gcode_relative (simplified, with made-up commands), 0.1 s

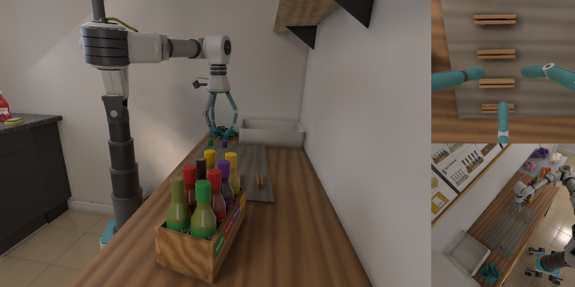R 443 -360 205, 2 1 -100, 74 67 2, 55, tips 0 -34 199, 30 17 199, -30 17 199. Base. Camera 301 -1200 427, 15 94 -30, 99 -15 1

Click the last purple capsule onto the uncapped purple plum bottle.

G91 G1 X5.5 Y22.4 Z-5.6
